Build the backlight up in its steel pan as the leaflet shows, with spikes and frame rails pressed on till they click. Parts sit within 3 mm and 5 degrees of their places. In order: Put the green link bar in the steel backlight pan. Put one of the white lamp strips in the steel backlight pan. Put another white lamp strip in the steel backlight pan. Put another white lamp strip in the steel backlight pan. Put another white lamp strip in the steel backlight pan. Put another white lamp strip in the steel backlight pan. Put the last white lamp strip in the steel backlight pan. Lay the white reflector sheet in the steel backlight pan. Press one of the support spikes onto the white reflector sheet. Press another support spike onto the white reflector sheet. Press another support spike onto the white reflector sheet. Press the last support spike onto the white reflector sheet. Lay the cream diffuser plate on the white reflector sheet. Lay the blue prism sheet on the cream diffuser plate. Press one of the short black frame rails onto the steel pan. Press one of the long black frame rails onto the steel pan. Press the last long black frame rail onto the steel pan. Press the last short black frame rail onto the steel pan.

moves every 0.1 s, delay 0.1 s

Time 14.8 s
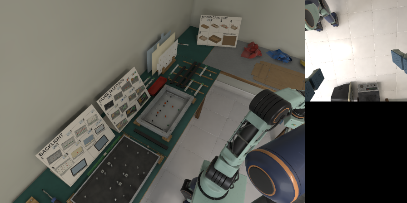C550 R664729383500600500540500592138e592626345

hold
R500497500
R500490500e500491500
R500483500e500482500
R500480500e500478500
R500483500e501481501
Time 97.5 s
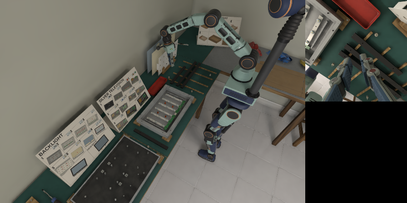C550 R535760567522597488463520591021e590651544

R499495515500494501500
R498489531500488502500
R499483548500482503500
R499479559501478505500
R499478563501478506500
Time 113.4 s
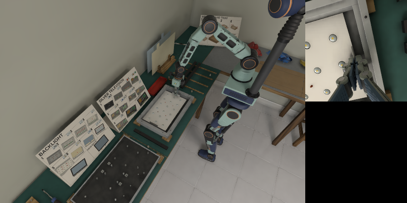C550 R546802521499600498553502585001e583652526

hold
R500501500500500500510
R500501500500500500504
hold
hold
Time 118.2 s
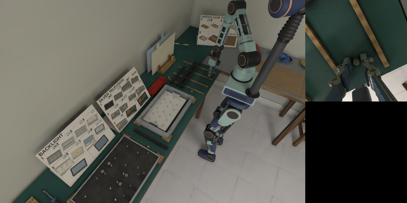C550 R631806589499600500573501569017e638649579

hold
hold
hold
hold
R500487500
R499472499
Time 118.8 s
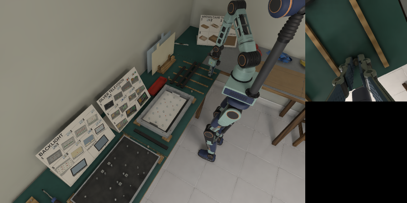C550 R631806590499600500573501569012e638649579

R495459497500501500500
R488455493500502499500
R471467485499505498500e492475470
R454483475499508498500e472487477
R445494471499509499500e461495480
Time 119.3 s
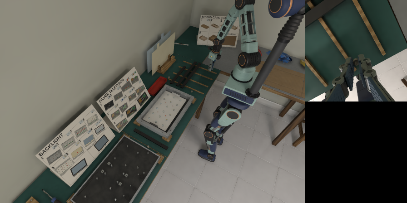C550 R625787586500600500575500566012e641634565

R446498470499509500500
R446499469499509500500
R448499471499508500500
R458500476499507501500
R470500483499505501500
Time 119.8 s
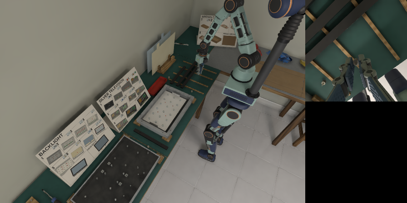C550 R596785569503600498585498552012e619633553

R484500491499503501500
hold
R500500500
R501500500
hold
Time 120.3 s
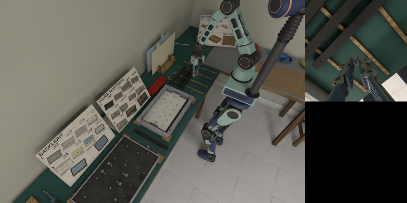C550 R588786565502600497588500548012e615634550

B500503500
B500509500
B500515500
B499520500
B499525500
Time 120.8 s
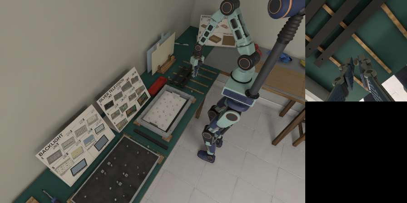C550 R586786562502600497588500548012e613634548

B499530500
B499532500
B499534501
B499535501
B499535500
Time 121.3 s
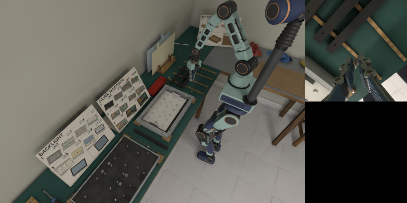C550 R578786548502600497588500548012e605634534

B500534500
B500532500
B499528500
B499524500
B499519500
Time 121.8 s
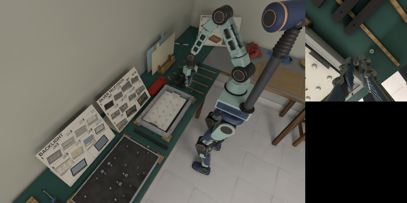C550 R568786532502600497588500548012e596634518

B500514500
B500508500
hold
hold
hold
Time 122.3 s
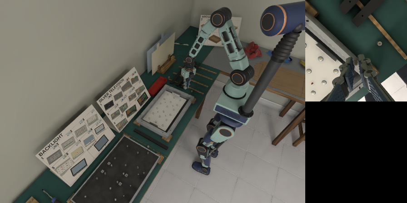C550 R565786527502600498588500548012e592634513

hold
R487500492500502500500
R472500484500505500500
R458500476501507500500
R449500470501509501500
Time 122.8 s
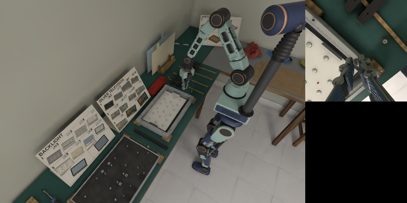C550 R560785524502600497589500545012e589634510

R444501467500510501500
R443503467500510501500
R445509467501509502500
R450515469502508502500
R470522481501506501500
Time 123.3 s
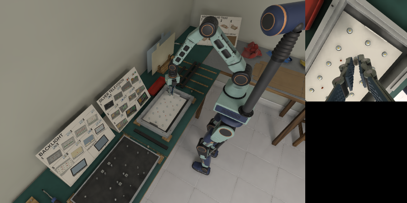C550 R530787506501600498596500528012e572641495

R489526494
R499520501
R501510501500500501500
R501503500
hold
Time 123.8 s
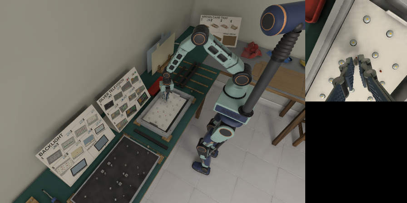C550 R523797501500600499597500523012e563650492

hold
hold
R500505500
R500508500
R500508500
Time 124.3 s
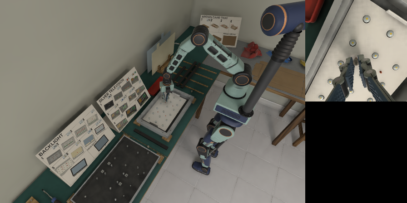C550 R523799501500600499597500523012e562650492

R499506501
R500505500
R500505500
R500504500
hold
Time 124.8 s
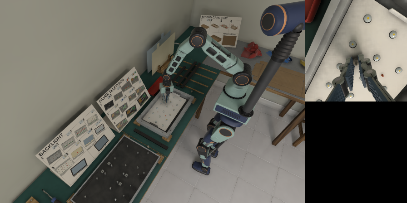C550 R523802501500600499597500523012e561653492

hold
R500504500
R500507500
R500509500
R500510500
hold
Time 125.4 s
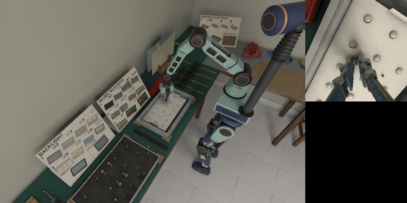C550 R523802501499600499597501523012e560653492

hold
R500506500
R500503500
R500500500
R500498500
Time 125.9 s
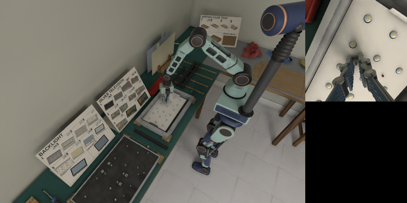C550 R523802501500600499597500523012e560653492

hold
hold
R500499500
R500500500
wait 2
R500500500500500500510
R500500500500500500508
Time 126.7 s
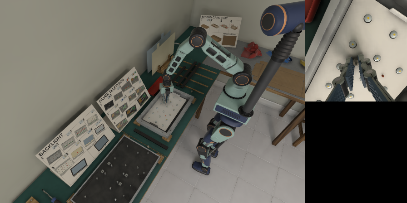C550 R523802501500600499597500523013e561653492

hold
hold
hold
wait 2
R500485500
R501470503
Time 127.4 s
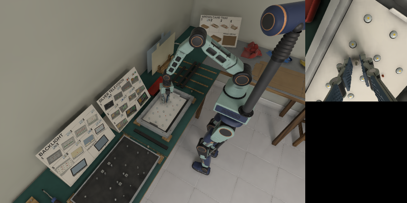C550 R523802501500600499597500523020e561653492

R503462517500502500500
R505464534500504499504e523480517
R506474551499505498500
R508488561499506498500
R509496566500506499500
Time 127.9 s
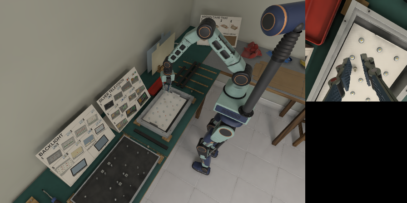C550 R525785518501600499598500517024e571643498

R510498567500506499500
R510499567501507500500
R510502566501507500500
R511503565501506501500
R511505564501506501500
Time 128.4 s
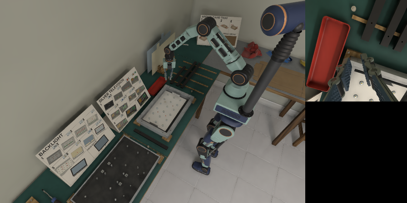C550 R529785554502600499600498505024e576650516

R511513562501506501500
R509522555501505501500
R506528534501503501500
R502529512
R500519500
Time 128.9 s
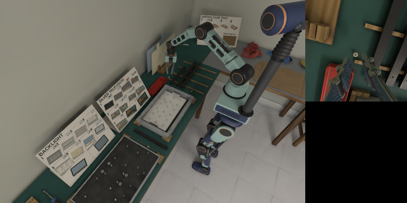C550 R534795581500600499600500497024e579665532

R499506499
hold
hold
R499508499
R499516498
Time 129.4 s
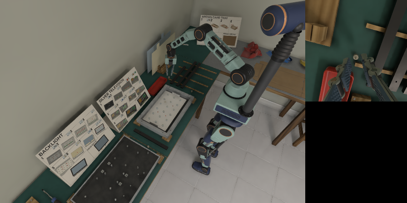C550 R534798580500600500600500497024e578668533

R499518498
R500514499
R500510500
R500507500
R500504500
